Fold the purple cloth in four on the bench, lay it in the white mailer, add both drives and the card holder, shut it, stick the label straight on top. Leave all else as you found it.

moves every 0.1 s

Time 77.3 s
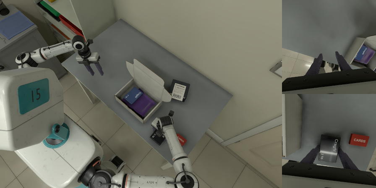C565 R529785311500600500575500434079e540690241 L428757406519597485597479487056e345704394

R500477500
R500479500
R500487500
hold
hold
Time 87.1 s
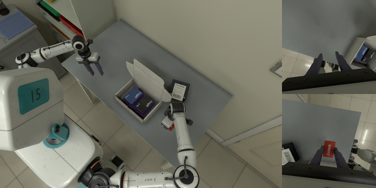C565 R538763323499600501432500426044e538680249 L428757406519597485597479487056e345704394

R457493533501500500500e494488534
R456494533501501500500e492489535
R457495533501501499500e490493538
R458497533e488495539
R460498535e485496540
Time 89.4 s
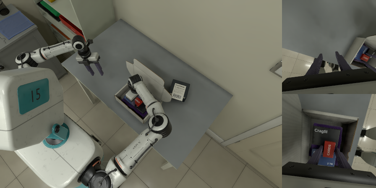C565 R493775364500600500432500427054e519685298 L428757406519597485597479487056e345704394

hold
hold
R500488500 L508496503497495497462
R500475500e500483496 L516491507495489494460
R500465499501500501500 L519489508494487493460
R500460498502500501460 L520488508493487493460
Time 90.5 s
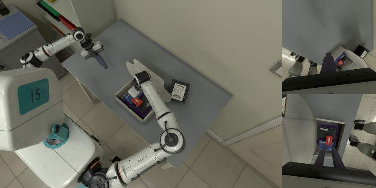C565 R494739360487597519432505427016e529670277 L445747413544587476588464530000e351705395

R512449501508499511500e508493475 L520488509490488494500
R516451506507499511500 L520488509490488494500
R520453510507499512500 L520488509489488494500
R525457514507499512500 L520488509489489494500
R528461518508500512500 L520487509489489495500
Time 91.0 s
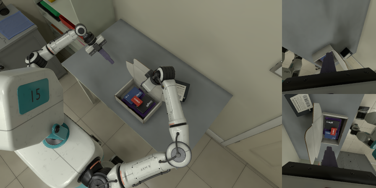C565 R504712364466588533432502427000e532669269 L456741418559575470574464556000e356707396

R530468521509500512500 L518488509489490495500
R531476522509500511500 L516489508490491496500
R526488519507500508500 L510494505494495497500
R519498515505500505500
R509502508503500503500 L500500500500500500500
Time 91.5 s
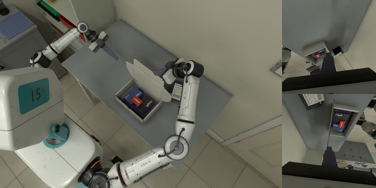C565 R519701374451575544433499426000e531674276 L463736421567567468565469570000e361708397

R503501502
hold
hold
R500506501 L504500499
R500512500 L509500498
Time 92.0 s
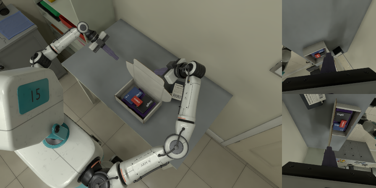C565 R519703375450574545433500426000e531675276 L463736421567567468565469570000e361707397

R497512495 L512500498
R493507491 L511500498
R490507488 L511500498
R489510487 L511501498
R489515487 L511501498
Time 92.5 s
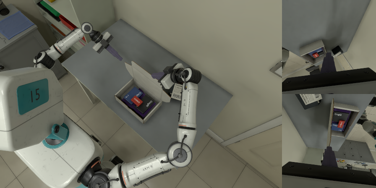C565 R516705371451574546432501426000e535677269 L469736420567567468565469570000e367707397

R488520487e506505482 L511500498
R489529487e505505482 L512500499
R491537489e505511485 L512501500e507497500
R494545493496500499500 L508502501
R497537496
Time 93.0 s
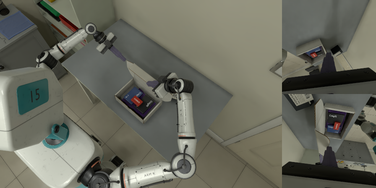C565 R509716364450574546432500426000e538681260 L475736419566567468565469570000e371706397

R499528498
R502523502
hold
R502503501
R500488499
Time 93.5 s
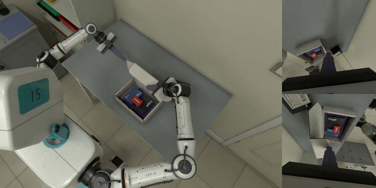C565 R509725364450574546432500426000e538685259 L475736419567567468565469570000e371706397

R500476499
R502468500
R505467500
R516475491
R527487480e501494485
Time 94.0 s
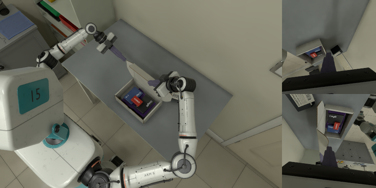C565 R511711363451574545432500426000e537679260 L475736419567567468565469570000e371706397

R536498472501500500500
R539508472502500499500
R540521479506500496500
R538532486510500493500
R537537490512499492500
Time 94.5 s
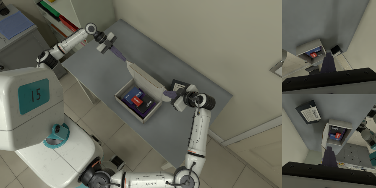C565 R533717350455573552432511427000e539685245 L475736419567567468565469570000e371707397

R536536492512499492500
R532534495510500493500
R525530499508500494500
R514522507505500496500
R504515514
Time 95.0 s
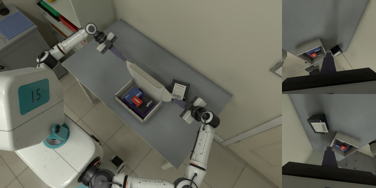C565 R548734348463567564436531430000e540694239 L475736419567567468565469570000e371707397

R500508511
hold
R500500500
hold
hold
hold
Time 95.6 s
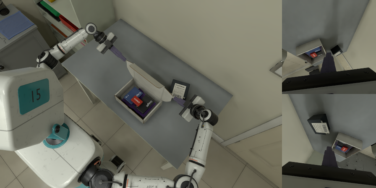C565 R548736351463567564436531430000e540695241 L475736419567567468565469570000e371707397

R495501501 L502501496
R492502503500501501500 L505502492
R493502503 L505502492
R494500503e501496500 L504501494
R492500499 L500500492
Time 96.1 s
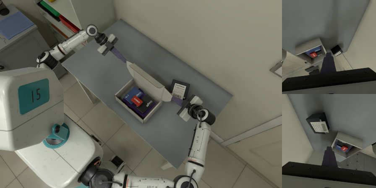C565 R546737352463567564435530431000e540694240 L476737416566568468565469570000e370707397

R487499496500499500500 L497499487
R484499494 L495499484499501500500
R483499494 L495499482
R480499495 L497499480
R477498496 L498499477
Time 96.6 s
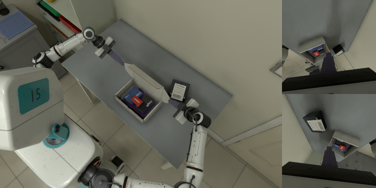C565 R541737348464568564434530431000e539694234 L473737411566568469564470570000e363708397

R474498500 L502498474
R474499503 L505500474
R474500506 L508501475
R476501509 L511501476
R479501512 L515501479
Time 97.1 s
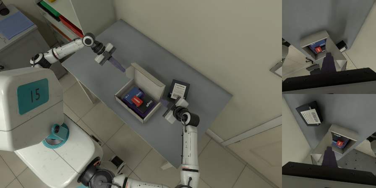C565 R527736349463568564435531430000e539693233 L475736397566568468565469570000e361709396

R483501514 L517502483e510498501
R486501516 L517501488
R489501514 L515501491
R494501509 L510501495
R500501502 L502500500
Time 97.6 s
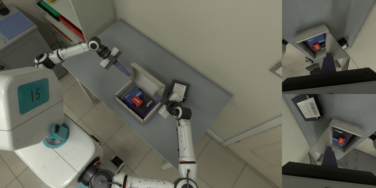C565 R520736356463568564435530430000e540693238 L482736391566568467565470570000e367709397

R508500490 L489500507
R517500480 L479500515
R523500479 L477500522
R527500483e499499488 L481500525
R525500488e500499493 L486501524
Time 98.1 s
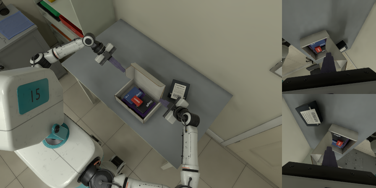C565 R528736349463567564435530430000e539694232 L474736398566567468565470570000e360709396

R521500492500499500523e501500499 L491500519500501500523
R515498501499496499500e501500511 L499498515501503501500
R511496510498493498540e503497523 L508495512502507502540
R509496513498492498540 L512496510502509502540
R509495513498491498540 L512495510502509502540
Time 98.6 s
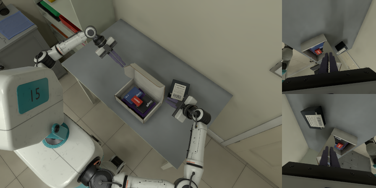C565 R537735349459569560441530425008e540693239 L473735408563569464571470564006e369706397

R508495511498491498540 L511495509502508502540
R507495510498493498527 L510495508502507502529
R505497506499496498500 L506498505502504502500
hold
R500500500
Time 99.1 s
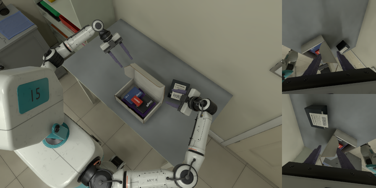C565 R541733353454572552452529417067e540692250 L478733411555572458579471554067e381701396

hold
hold
hold
R496500506 L506499496
R492499512499500501500 L511499493499500500500
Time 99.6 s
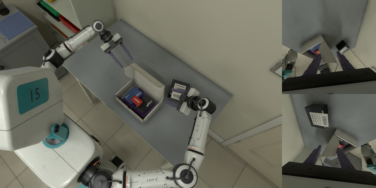C565 R539733355454572552452529417067e540692251 L480733410555572458579471554067e382701396

R493500510 L510500494
R494500506500500500500 L506500495
R486499506 L508499487
R477499509 L512499478
R477500513 L515500478
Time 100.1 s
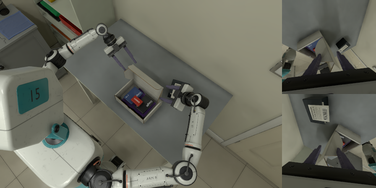C565 R532733360454572552452529417067e539691254 L485733403555572458579471554067e384702396

R482500514 L515500482
R489500510 L511500489
R496500504
hold
R500500500500500500486 L500500500500500500486
hold
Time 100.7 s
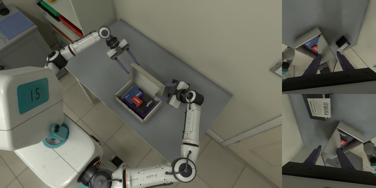C565 R528733363454572552452529417067e539691256 L488733399555572458579471554067e386703395

hold
hold
hold
hold
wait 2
R495504494502500499500 L493505494501500498500
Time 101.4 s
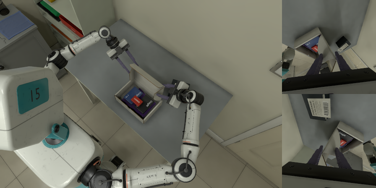C565 R528733363454572552452529417053e539691256 L488733399555572458579471554053e386703395

R490508487503500498500e502500477 L486510488503500497500e469511504
R488510484504500497500 L481514484504499496500e462513504
R487511484504500497500 L481517482505500495500e461515501
R486516483504500496500 L481522481506500495500e461517498
R485518483505500496500 L482526480506500495500e463515496
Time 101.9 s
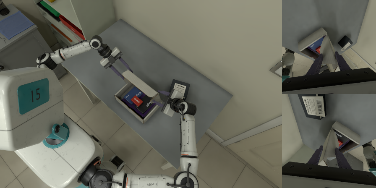C565 R522738356458571556454536419053e540693242 L480739392561571464576461552054e367710396

R485520484506500496500 L484528481505501495500
R486522485505500495500 L486529484505501495500
R489524488505500495500 L489528488505501496500
R491522490505500496500 L492525491504501497500
R492520492504500497500 L495522494503501498500
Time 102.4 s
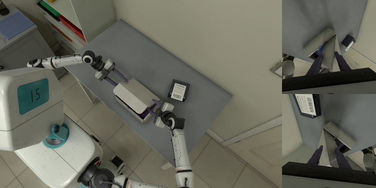C565 R515751347465569564458549424053e538697229 L472754383569567472571447547054e352717393

R495516493503500498500 L498518497503500498500
R503505489 L499516498503500499500
R509494483500501500505 L499515499502500499500
R500486478499504504500 L501512500
R486481476497507508511 L501511500
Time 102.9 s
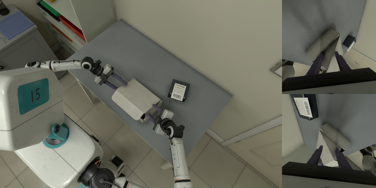C565 R514751339467567566456551426058e535697220 L471760382572565475568441544053e348720391

R474480479496510511500
R466481486496511512500
R461486499496508509500
R460492513498504505500
R461497525499502502500e514498537
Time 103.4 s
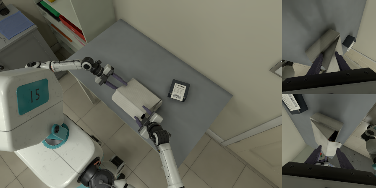C565 R496743335467566568438539432064e534695216 L472760382572565475568441544053e348720391

R463501532499501501503e516497547
R465502535500500501500e514497553
R467503533e509500553
R473502527
R480501521
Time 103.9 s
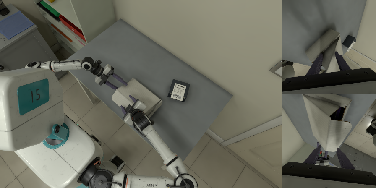C565 R477744352466566567437538432067e540694243 L472760382572565475568441544053e349720391

R490500512
hold
R501501500
hold
R501502501
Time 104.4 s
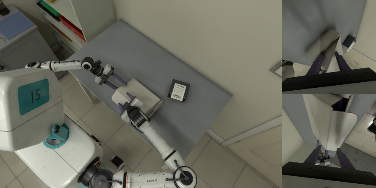C565 R474744355466565568437538432067e540695248 L472760382572565475568441544053e349720391

R503508503
R506515505
R507517507
R508517508
R510515510
